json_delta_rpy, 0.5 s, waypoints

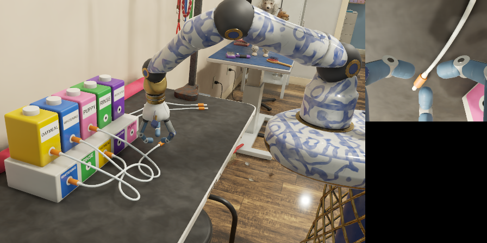R 539 -142 46, -7 -11 -99, 86 -51 0, 30, tips 0 -23 133, 20 11 133, -20 11 132. Base. Camera 529 910 582, -6 -91 -40, -100 4 7

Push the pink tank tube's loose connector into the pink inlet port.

{"arm": {"position": {"x": 5.9, "y": -31.4, "z": -49.0}, "rotation": {"roll": 0.0, "pitch": -0.2, "yaw": 0.0}, "thumb": {"thumb_x": 0.0, "thumb_y": 0.5, "thumb_z": -0.1}, "index": {"index_x": -0.4, "index_y": 0.7, "index_z": 0.0}, "middle": {"middle_x": 0.5, "middle_y": -0.1, "middle_z": 0.3}}, "base": {"forward": 0.1, "left": 0.0, "turn_left": 0.0}}
